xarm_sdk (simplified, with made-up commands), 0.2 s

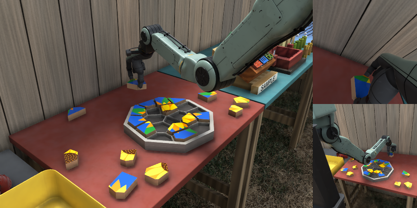R 768 -227 87, 0 -1 -100, 92 -39 1, 44, tips 20 13 149, 20 98 150, 8 53 77, -13 50 69. Base. Camera -37 667 606, 54 -70 -47, -79 -61 0
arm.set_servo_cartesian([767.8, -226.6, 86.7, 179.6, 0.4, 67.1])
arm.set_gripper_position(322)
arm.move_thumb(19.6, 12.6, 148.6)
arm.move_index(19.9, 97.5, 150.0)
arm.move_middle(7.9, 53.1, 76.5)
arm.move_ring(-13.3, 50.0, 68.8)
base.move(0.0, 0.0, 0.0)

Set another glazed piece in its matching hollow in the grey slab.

arm.set_servo_cartesian([724.7, -216.3, 93.5, 180.1, -0.1, 74.6])
arm.set_gripper_position(210)
arm.move_thumb(20.4, 32.1, 146.7)
arm.move_index(21.6, 78.6, 147.9)
arm.move_middle(7.9, 53.8, 75.9)
arm.move_ring(-13.3, 52.0, 67.8)
base.move(-0.1, 0.0, 0.0)
